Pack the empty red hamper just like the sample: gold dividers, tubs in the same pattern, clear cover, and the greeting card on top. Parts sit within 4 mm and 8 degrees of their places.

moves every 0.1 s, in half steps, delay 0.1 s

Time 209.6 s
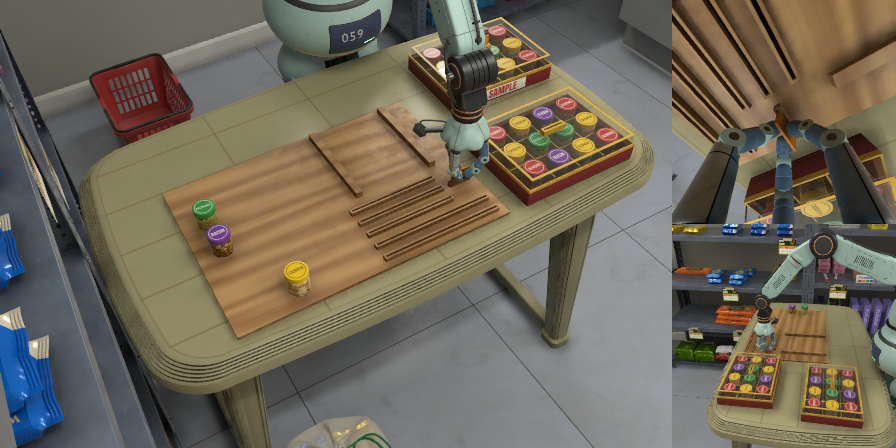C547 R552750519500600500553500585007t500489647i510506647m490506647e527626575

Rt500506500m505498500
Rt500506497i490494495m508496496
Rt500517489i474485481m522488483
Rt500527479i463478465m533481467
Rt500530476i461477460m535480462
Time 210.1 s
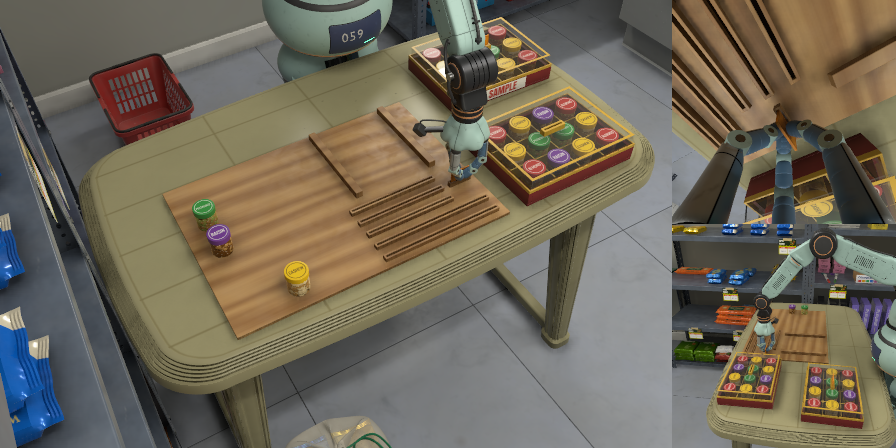C547 R552750519500600500553500585000t500493647i509505647m494503646e527626575

Rm534481464
Rt500528478i462478462
hold
hold
R500478500
R502452500
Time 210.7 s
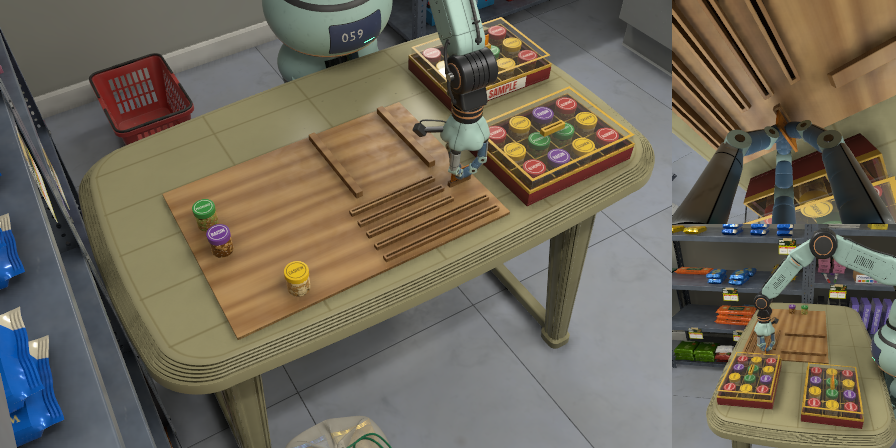C547 R552750519500600500553500585000t500495645i508505647m495503645e527625575

R509430504
R523418511
R549428521
R574448531
R590474537
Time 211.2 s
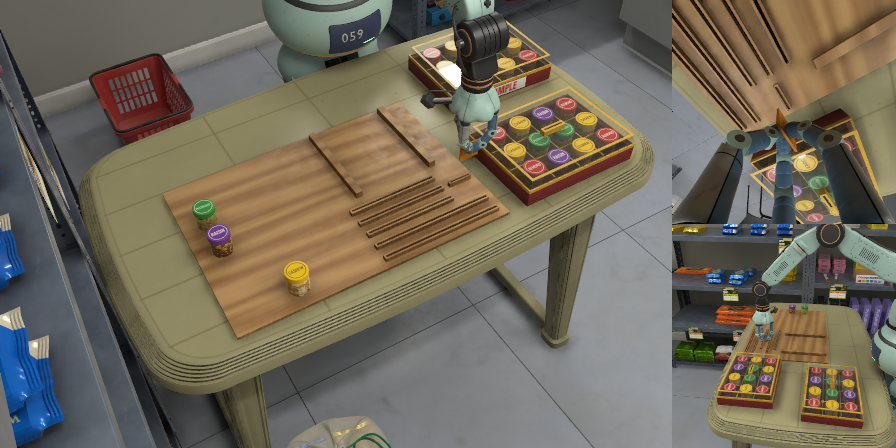C547 R560732522500600499553501585000t500495645i508505647m495503645e530614583

R592494538
R597500539
R595500540
R590500537
R583500534
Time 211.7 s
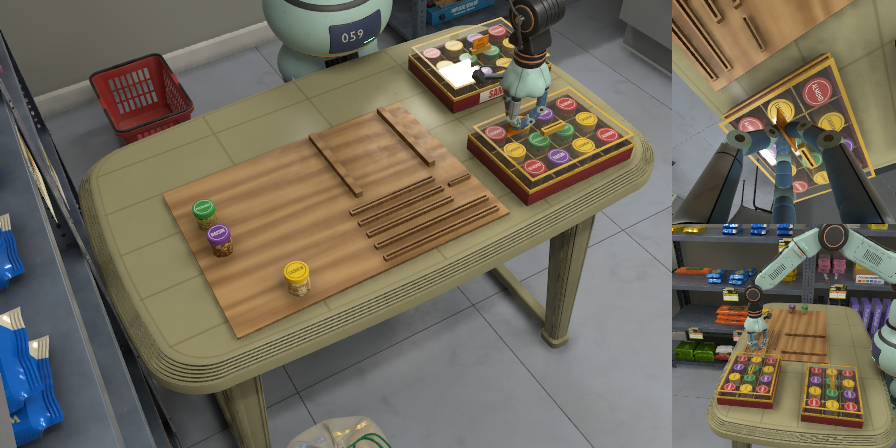C547 R586729533499600500553501585000t500495645i508505647m495503645e542618589

R571500529
R558502524
R543504516
R525508510
R512508505
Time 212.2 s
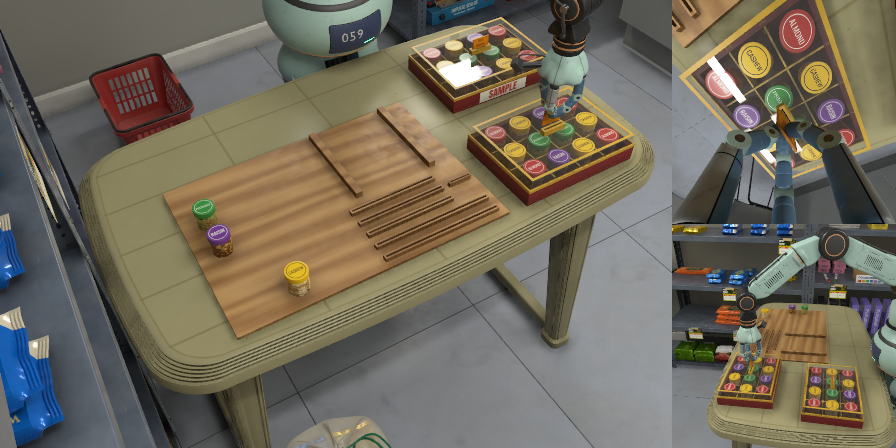C547 R602730540499600500553500585000t500495645i508505647m495503645e550623592

hold
R500500500
hold
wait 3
R500502500502498500500
R500506498505496497500
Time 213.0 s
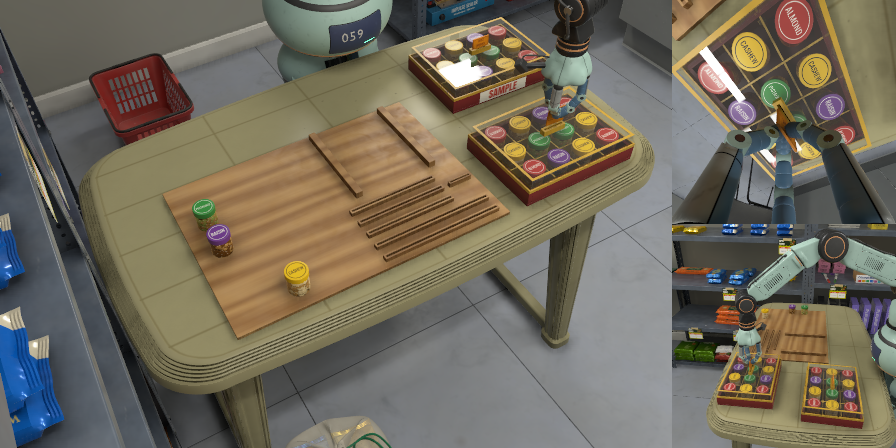C547 R603731540500600500553500585000t500495645i508505647m495503645e550623591

R498510499507496496500
R498512500
R500512500
R500512500
R500512500
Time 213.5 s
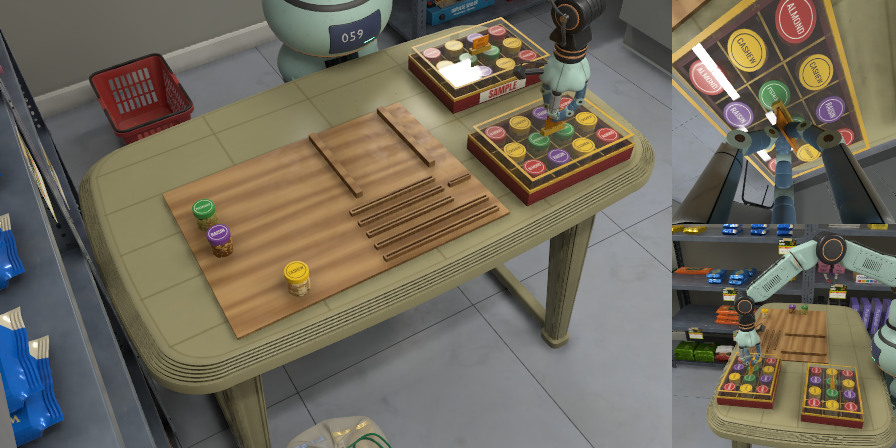C547 R603734540502600504551496586000t500495645i508505647m495503645e550626590

R500510500
R500510500
R500512500
hold
R500500500
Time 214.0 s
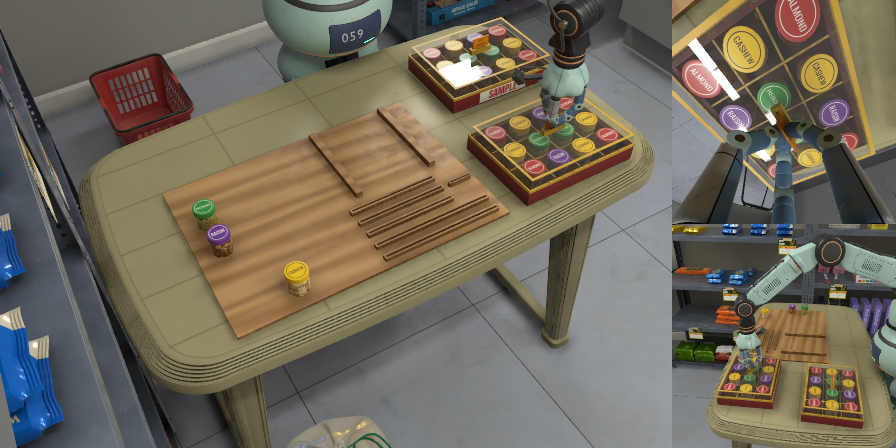C547 R603736540502600503551496586000t500495645i508505647m495503645e550627589

hold
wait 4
Rt500524482i466480469m530483471
Rt500511494i484490490m514492490
Rt500499500i501500500m499500500
Rt500497500i502501500m498501500
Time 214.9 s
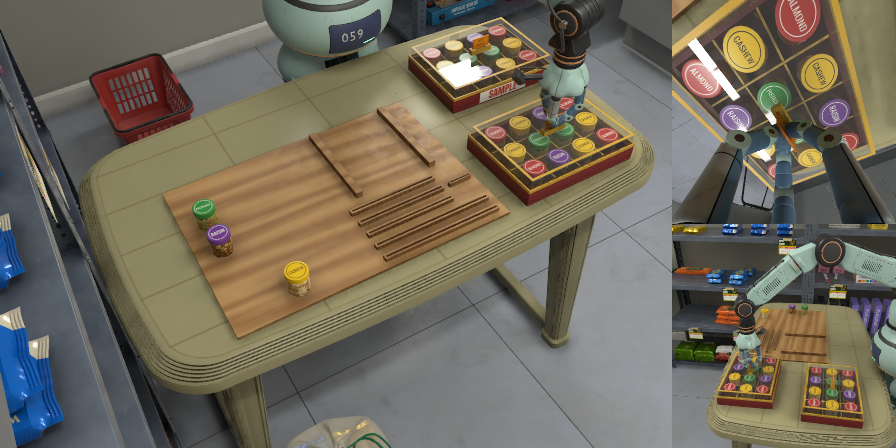C547 R603736540502600504551496586000t500494646i508506647m494503646e550627589

Rt500496500i503502500m496502500
Rt500494500i505502499m495504500
Rt500494501m495504501
Rt500495501m496503501
R500498500i501500500
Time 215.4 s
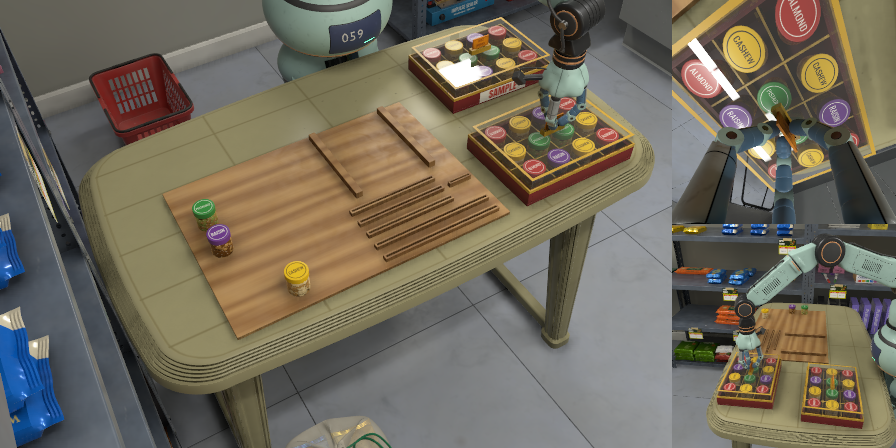C547 R603736540502600504551496586014t500486646i514508646m488507646e550627589

R500482500m498501500
R500462500
R497438505i499500500
R490420511
R477424522500500502500
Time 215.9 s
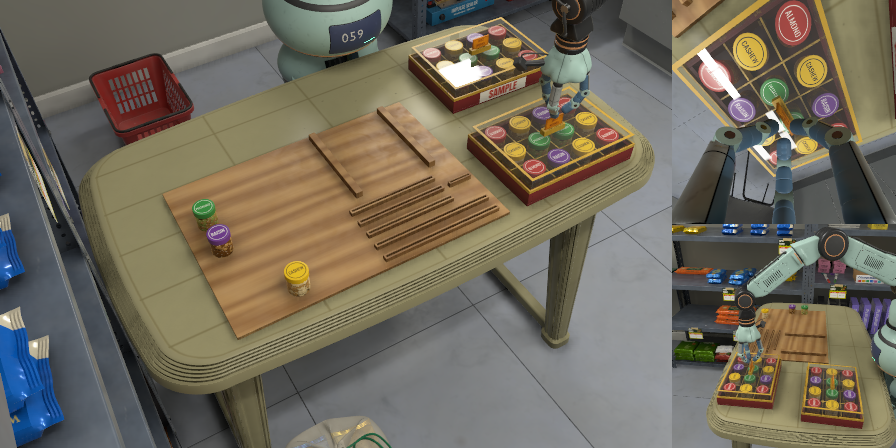C547 R603726540502600503551496586016t500485647i514508647m486508646e548622591

R463436534t500496500i503502500m497502500
R459458541t500484500i513507500m487508500
R460476539t500478500i519511500m481511500
R469488531i516509500
R477492522
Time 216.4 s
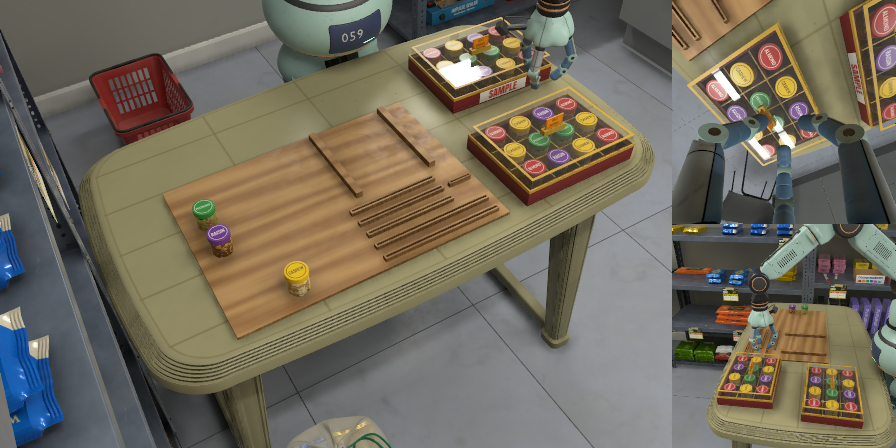C547 R593713550502600503551497586047t500467647i527515647m473516646e541604598

R486496512
hold
hold
hold
hold
